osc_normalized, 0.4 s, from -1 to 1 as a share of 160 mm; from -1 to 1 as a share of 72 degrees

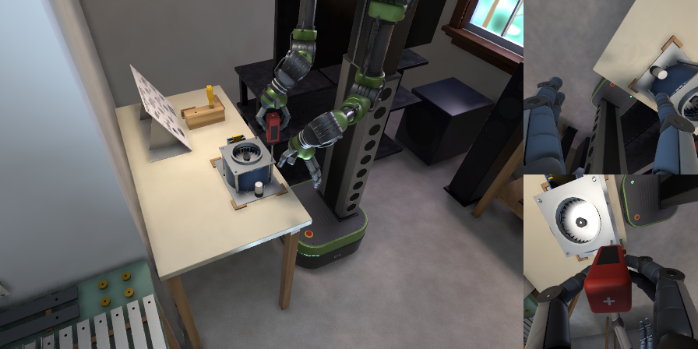R 406 144 1102, 1 1 -100, -98 18 -1, 35, tips 0 -27 145, 12 25 145, -12 25 145. L 401 342 1040, 0 -1 -100, 50 -86 1, 126, tips 0 75 146, 12 -74 146, -12 -74 147. Base. Camera 857 1047 1867, -29 -64 -71, -91 41 1

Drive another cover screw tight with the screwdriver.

[-0.004, 0.000, -0.006, 0.000, 0.000, 0.000, 0.68, 0.000, 0.000, 0.000, 0.000, 0.000, 0.000, 0.000, 0.000, 0.000, 0.000, 0.000, 0.000, 0.000, 0.000, 0.000, -0.99, 0.000, 0.000, 0.000, 0.000, 0.000, 0.000, 0.000, 0.000, 0.000, 0.000, 0.000, 0.000]
